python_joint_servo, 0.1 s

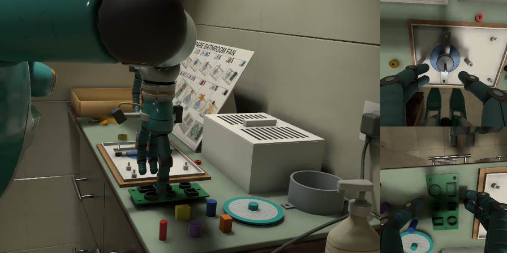R joints 89 81 -72 135 89 -80 -15, 355 -225 65, 0 0 -100, 0 100 0, 73, tips 0 -46 145, 12 45 147, -12 45 147. L joints 103 45 -69 112 -87 93 -1, 405 38 121, 0 0 -100, 0 -100 0, 50, tips 0 34 145, 12 -33 147, -12 -33 147. Torso joints 437. Base. Camera 128 -963 362, 36 90 -25, 93 -35 6
right.servo_j([1.550, 1.418, -1.259, 2.356, 1.553, -1.402, -0.268])
right.gripper.move(0.073)
right.move_thumb(0.000, -0.046, 0.145)
right.move_index(0.012, 0.045, 0.147)
right.move_middle(-0.012, 0.045, 0.147)
left.servo_j([1.799, 0.794, -1.199, 1.962, -1.511, 1.620, -0.012])
left.gripper.move(0.050)
left.move_thumb(0.000, 0.034, 0.145)
left.move_index(0.012, -0.033, 0.147)
left.move_middle(-0.012, -0.033, 0.147)
torso.move(0.437)
base.move(0.000, 0.000, 0.000)

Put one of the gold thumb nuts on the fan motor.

right.servo_j([1.550, 1.417, -1.259, 2.355, 1.553, -1.403, -0.268])
right.gripper.move(0.074)
left.servo_j([1.789, 0.902, -1.161, 1.983, -1.474, 1.643, -0.124])
left.gripper.move(0.051)
left.move_thumb(0.000, 0.035, 0.145)
